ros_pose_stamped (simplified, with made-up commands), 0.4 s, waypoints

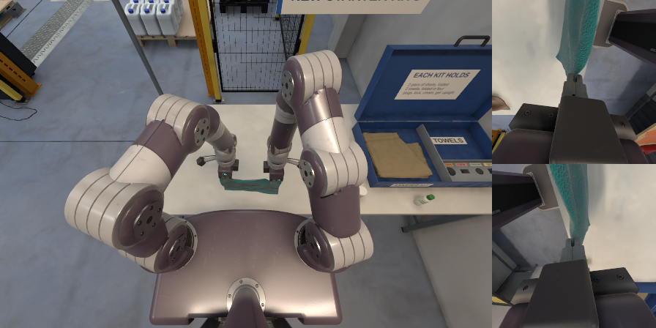R 324 -115 1023, -14 -4 -99, 99 -3 -14, 4. L 337 77 1023, -12 5 -99, -99 4 12, 4. Base. Head 0 62. Camera 14 0 1763, 46 0 -89, 0 -100 0
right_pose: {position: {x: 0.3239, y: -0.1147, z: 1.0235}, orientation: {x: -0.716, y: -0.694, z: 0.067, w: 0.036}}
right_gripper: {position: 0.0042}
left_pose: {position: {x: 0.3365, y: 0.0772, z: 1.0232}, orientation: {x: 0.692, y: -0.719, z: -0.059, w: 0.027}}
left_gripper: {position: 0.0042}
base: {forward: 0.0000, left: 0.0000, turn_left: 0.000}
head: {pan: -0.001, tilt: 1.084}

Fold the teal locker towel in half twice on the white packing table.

right_pose: {position: {x: 0.3183, y: -0.1147, z: 1.0253}, orientation: {x: -0.716, y: -0.695, z: 0.064, w: 0.032}}
right_gripper: {position: 0.0000}
left_pose: {position: {x: 0.3310, y: 0.0772, z: 1.0251}, orientation: {x: 0.692, y: -0.719, z: -0.058, w: 0.026}}
left_gripper: {position: 0.0000}
